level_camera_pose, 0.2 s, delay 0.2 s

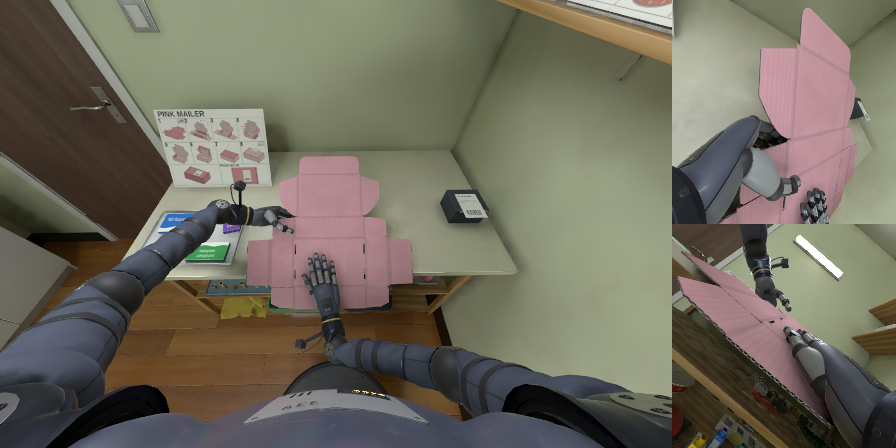R -55 729 327, -11 52 85, -20 -85 50, 30, tips 55 104 74, 27 144 96, 5 154 102, -17 145 97, -40 123 85. L -138 586 452, 87 32 -38, -23 -42 -88, 50, tips 15 -15 124, 21 -79 125, 4 -79 125, -12 -80 122, -27 -82 109. Base. Head 0 52. Camera 1450, 0 79 62, 100 0 0
R486682332489552585480415550030t500500500i500500500m500500500r500500500l500500500 L465647363587532462477458412050t500500500i500500500m500500500r500500500l500500500 B500500500 E500500

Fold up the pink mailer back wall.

R487684332490553584479416550029t503498502i501498502m500498502r500499501 L465647364587532462477458412050m500499500
